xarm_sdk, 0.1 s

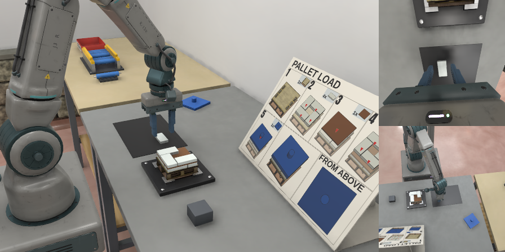R 418 139 43, -1 0 -100, -100 -2 1, 44. Base. Camera 88 -769 552, 37 81 -46, 91 -42 0
arm.set_servo_cartesian([418.1, 139.3, 42.5, 179.7, 0.3, -88.9])
arm.set_gripper_position(338)
base.move(0.0, 0.0, 0.0)

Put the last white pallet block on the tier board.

arm.set_servo_cartesian([418.1, 139.4, 38.9, 179.6, 0.3, -88.9])
base.move(0.1, 0.0, 0.0)
